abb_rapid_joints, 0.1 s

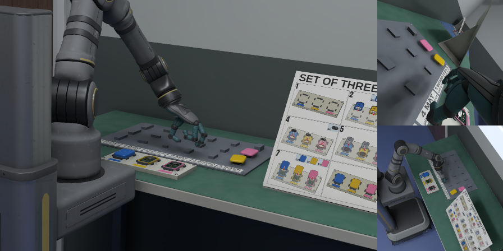R joints -26 24 -26 116 -35 50 116, 432 -92 35, -1 1 -100, 0 -100 -1, 31, tips 12 10 91, 13 70 92, 5 37 63. Torso joints 485. Base. Camera -993 -824 503, 86 44 -25, 47 -88 6
MoveAbsJ [-25.7,23.7,-26.4,116.2,-35.3,49.6,116.1], vmax, fine, tool0;
g_MoveTo 30.9;
Set_thumb [12.4,9.6,91.2];
Set_index [12.6,69.6,91.7];
Set_middle [5.2,36.6,62.6];
Set_torso [485.0];
Set_base [0.0,0.0,0.0];

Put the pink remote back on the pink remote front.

MoveAbsJ [-15.1,33.2,-26.0,102.0,-31.4,47.4,104.7], vmax, fine, tool0;
g_MoveTo 30.6;
Set_thumb [12.2,9.3,91.3];
Set_index [12.4,69.7,91.7];
Set_middle [5.4,36.8,62.2];
